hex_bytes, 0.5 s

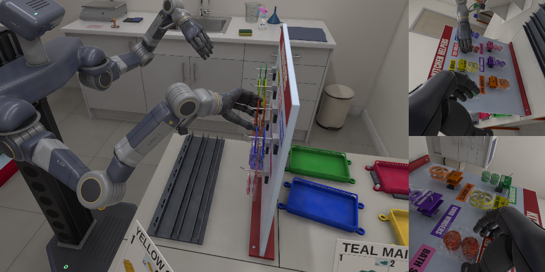R 142 436 654, 87 46 -17, 19 0 98, 54, tips 15 10 125, 21 80 125, 4 80 125, -12 73 121, -28 88 109. L -4 406 1087, 59 80 -11, -12 22 97, 64, tips 15 -7 125, 21 -86 126, 4 -86 125, -12 -86 122, -27 -89 109. Base. Camera 788, 0 60 80, 100 0 0

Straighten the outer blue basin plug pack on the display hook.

80080080080080080056F7FE7DA80080384980080284980080089D8008048057FA800800800800800800578800800800800800800800800800800800800800800800800800800
